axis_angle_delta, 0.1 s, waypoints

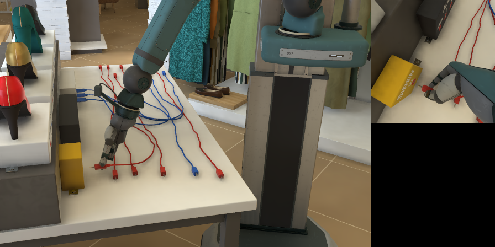R 474 -509 42, 76 -16 -63, -65 -26 -72, 2, tips 16 35 124, 16 58 126, 7 45 63. Base. Camera 1488 -175 628, -91 -11 -41, -12 99 2

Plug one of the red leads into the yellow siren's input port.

position: 0.2 -0.7 -0.5; rotation: -0.69 0.70 -0.21 0.3; gripper: 0.0; thumb: 0.1 0.8 -0.2; index: 0.1 -0.8 -0.2; middle: 0.0 0.0 0.0
base: 0.0 0.0 0.0
